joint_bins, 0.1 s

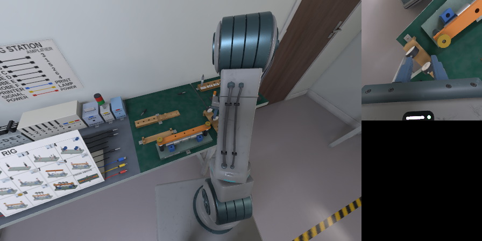R joints -1 24 -25 120 16 39 -10, 459 -141 178, 0 0 -100, 40 92 0, 36. Torso joints 569. Base. Head -9 52. Camera -2 139 774, 61 -9 -78, -15 -99 0

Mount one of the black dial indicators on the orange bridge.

138 127 138 127 122 127 94 84 128 128 128 128 128 128
